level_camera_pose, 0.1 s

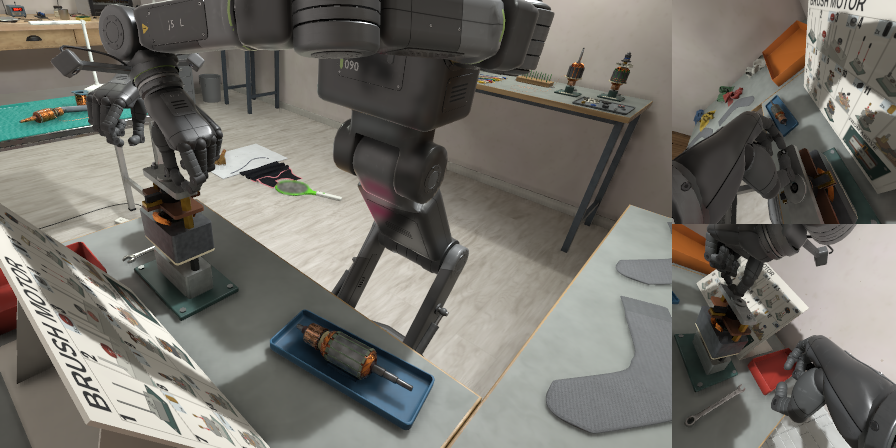R -359 287 691, -5 95 -31, -15 -31 -94, 10, tips 17 29 106, 17 65 108, 6 43 75, -10 40 66, -21 39 60. L -202 281 535, 0 100 -1, -76 0 65, 3, tips 17 -34 106, 19 -58 107, 7 -45 63, -10 -43 56, -22 -42 51. Base. Camera 1303, 3 52 85, 100 -6 0
R410572423495595469485469406010t500500500i500500500m500500500r500500500l500500500 L450570384500600499424500565003t500500500i500500500m500500500r500500500l500500500 B500500500

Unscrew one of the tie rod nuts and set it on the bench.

Rm500501500r500499500 L450570383500600500459500591007t500503501i500497500m500501500l501501501
